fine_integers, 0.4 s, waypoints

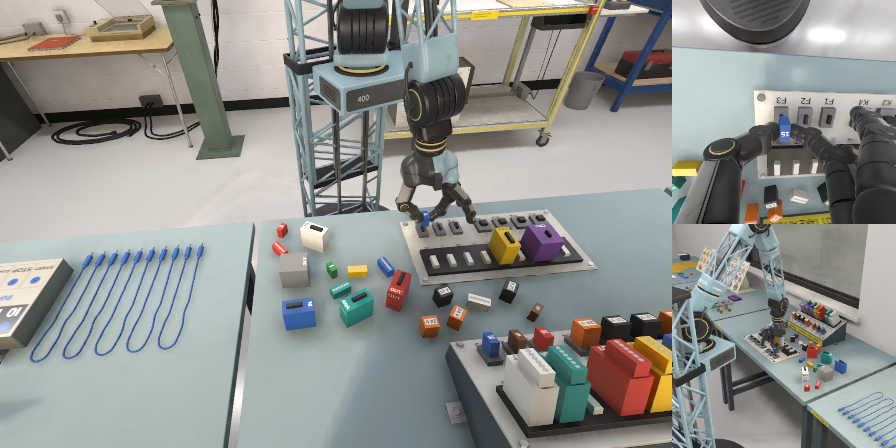R 518 -79 64, 3 9 -99, 35 93 10, 7, tips 0 -16 175, 30 95 177, 0 14 177, -30 96 176. Camera 964 -509 585, -67 30 -68, 44 90 -3
51813,-7907,6403,5620,30709,1546,661,0,-1551,17486,3034,9475,17660,0,1440,17736,-3034,9604,17583

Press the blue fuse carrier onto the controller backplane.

51814,-7932,6199,5619,30706,1548,0,0,1297,15890,3034,9508,17594,0,-3071,14847,-3034,9450,17625
